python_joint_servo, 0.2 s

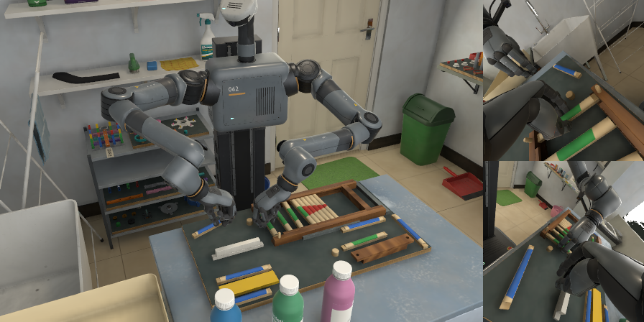R joints 76 76 -76 99 131 -65 -70, 540 -204 985, 1 0 -100, -14 99 0, 4, tips 17 37 124, 24 57 125, 6 57 124, -13 40 66. L joints 55 40 -60 108 75 -62 -12, 499 -50 921, -2 4 -100, -12 99 4, 13, tips 16 -32 124, 25 -61 125, 6 -61 124, -14 -43 56. Torso joints 669. Base. Camera 1466 -337 1748, -84 18 -52, 23 97 -2
right.servo_j([1.319, 1.326, -1.333, 1.736, 2.280, -1.128, -1.216])
right.gripper.move(0.004)
right.move_thumb(0.017, 0.037, 0.124)
right.move_index(0.024, 0.057, 0.125)
right.move_middle(0.006, 0.057, 0.124)
right.move_ring(-0.013, 0.040, 0.066)
left.servo_j([0.956, 0.697, -1.047, 1.892, 1.308, -1.074, -0.206])
left.gripper.move(0.013)
left.move_thumb(0.016, -0.032, 0.124)
left.move_index(0.025, -0.061, 0.125)
left.move_middle(0.006, -0.061, 0.124)
left.move_ring(-0.014, -0.043, 0.056)
torso.move(0.669)
base.move(0.000, 0.000, 0.000)

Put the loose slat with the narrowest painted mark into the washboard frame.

right.servo_j([1.319, 1.328, -1.333, 1.737, 2.281, -1.128, -1.216])
right.move_thumb(0.017, 0.037, 0.123)
right.move_index(0.025, 0.057, 0.125)
right.move_middle(0.006, 0.057, 0.125)
right.move_ring(-0.013, 0.041, 0.066)
left.servo_j([1.038, 0.650, -1.092, 1.857, 1.293, -1.184, -0.141])
left.gripper.move(0.015)
left.move_thumb(0.016, -0.030, 0.124)
left.move_index(0.025, -0.062, 0.125)
left.move_middle(0.006, -0.062, 0.124)
left.move_ring(-0.013, -0.043, 0.056)
